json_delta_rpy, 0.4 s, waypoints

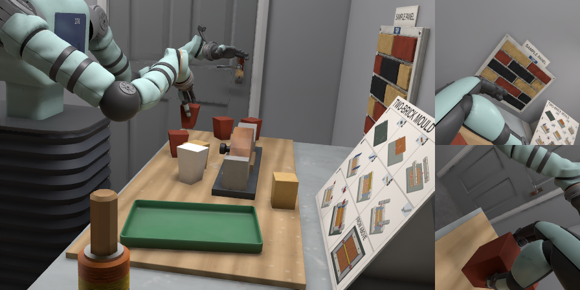R 395 171 979, 24 16 -96, -5 99 15, 44, tips 13 11 105, 18 67 105, 3 68 105. L 497 314 1151, 25 -97 -6, -97 -25 4, 81, tips 13 10 103, 18 -89 104, 3 -89 105. Base. Camera 649 -1187 1268, -11 95 -27, 99 14 6

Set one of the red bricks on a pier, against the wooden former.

{"right": {"position": {"x": 33.8, "y": -61.5, "z": 28.4}, "rotation": {"roll": -0.1, "pitch": 8.8, "yaw": -15.9}, "grip": 0.37, "thumb": {"thumb_x": 0.9, "thumb_y": 19.6, "thumb_z": -3.1}, "index": {"index_x": -0.6, "index_y": -13.1, "index_z": -2.0}, "middle": {"middle_x": 0.4, "middle_y": -7.0, "middle_z": -0.7}}, "left": {"position": {"x": 0.1, "y": -0.3, "z": -0.1}, "rotation": {"roll": 0.1, "pitch": 0.0, "yaw": 0.0}}, "base": {"forward": -0.1, "left": -0.1, "turn_left": 0.0}}
